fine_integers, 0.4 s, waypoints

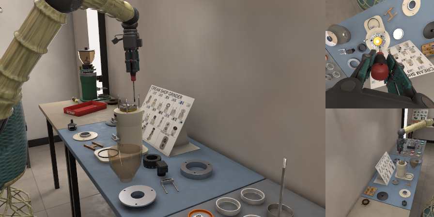R 675 -99 413, 3 -2 -100, 59 81 0, 30. Base. Camera 151 -1365 594, 46 85 -27, 88 -48 -1
67507,-9927,41274,9630,29578,-152,3015,0,0,0

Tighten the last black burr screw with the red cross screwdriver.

67507,-9927,41474,-4238,30851,149,0,6,3,-9
